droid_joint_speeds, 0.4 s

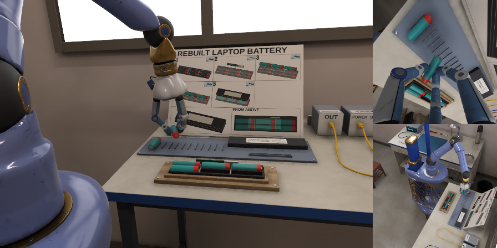R joints -32 40 -57 111 41 46 22, 495 -107 70, 6 -10 -99, 38 -92 12, 10, tips 0 -23 147, 8 5 145, -5 5 146. Torso joints 477. Base. Camera -195 -334 315, 91 27 -31, 26 -96 -5

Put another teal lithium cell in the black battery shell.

[0.49, -0.49, 0.34, 0.45, -0.18, -0.52, -1.49, 1.00, 0.000, 0.000, 0.000, 0.000, 0.000, 0.000, 0.000, 0.000, 0.000, 0.000, 0.000, 0.000, 0.000]
